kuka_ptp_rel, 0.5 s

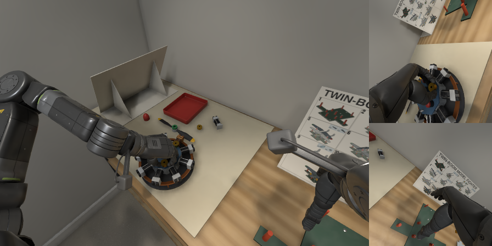R joints 114 49 -67 103 -103 98 -131, 527 -231 1074, 0 0 -100, 100 0 0, 96, tips 15 -12 123, 21 106 124, 4 106 125, -13 107 122, -28 104 102. L joints 135 46 -110 131 74 -67 55, 442 128 940, 11 21 -97, -85 52 1, 17, tips 15 -31 124, 24 -62 125, 6 -63 125, -10 -40 60, -21 -40 54. Torso joints 178. Base. Camera 282 -156 1398, 51 53 -68, 67 -74 -8

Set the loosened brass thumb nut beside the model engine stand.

L: PTP_REL {A1 1.14, A2 -11.03, A3 -0.57, A4 -4.82, A5 4.67, A6 -15.62, A7 26.95}
L: GRIP(2.3)
L: SET_ring({ring_x 0.1, ring_y -1.6, ring_z -3.1})
L: SET_little({little_x -0.7, little_y -1.9, little_z -3.0})
